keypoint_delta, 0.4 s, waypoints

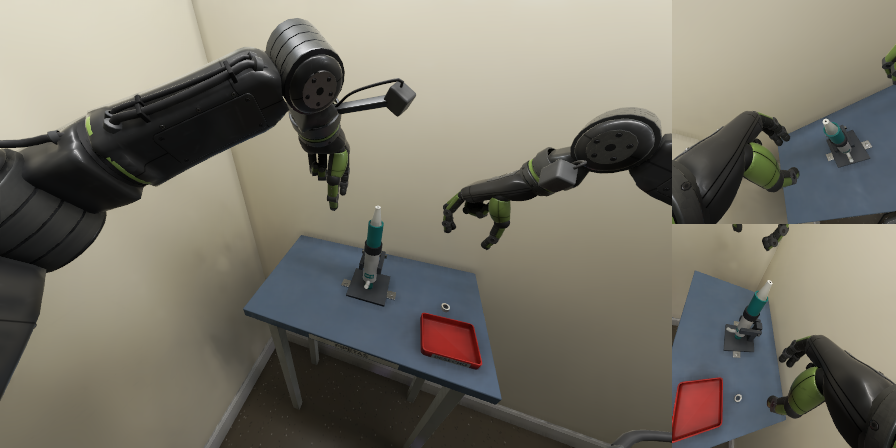R 259 266 352, 0 100 0, -61 0 79, 55, tips 15 12 124, 24 82 125, 6 82 125, -10 40 66, -22 39 60. L 1 196 380, 0 100 -1, -16 -1 -99, 43, tips 15 -18 124, 24 -76 125, 7 -76 125, -10 -41 66, -21 -39 59. Base. Camera 485, 0 57 82, 100 0 0

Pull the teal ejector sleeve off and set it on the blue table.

R501500500502500496496500503t500500500i500500500m500500500r501500500l500499500 L580514509492501499510500504t500502500i500498500m500499500r500500500l500500500 B500500500
